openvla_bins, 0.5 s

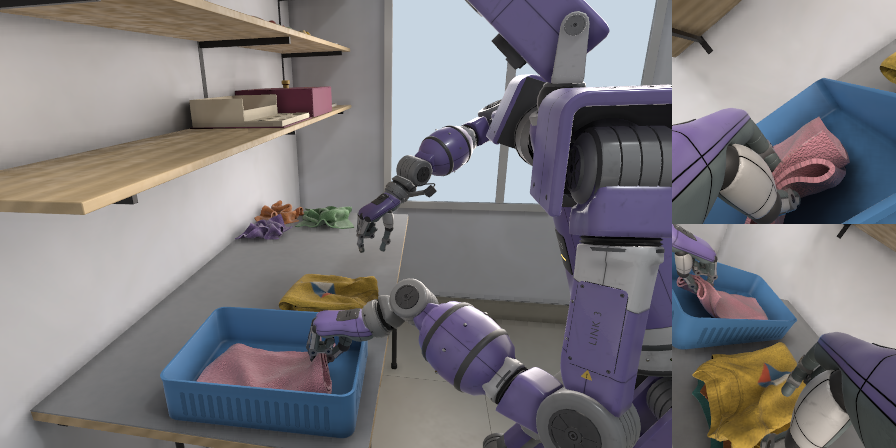R 93 58 1096, -9 96 26, -90 3 -43, 28, tips 15 17 124, 15 77 125, 6 44 74, -10 40 66. L -33 253 818, -37 86 36, 91 41 -2, 0, tips 16 -36 124, 16 -55 124, 7 -45 63, -10 -43 56. Base. Camera 569, -3 -95 -32

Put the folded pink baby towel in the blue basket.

128 128 128 128 128 128 73 128 128 128 128 128 128 128 128 128 128 128 128 133 131 129 127 129 124 0 128 128 128 128 128 128 128 128 128 128 128 128 128 128 128
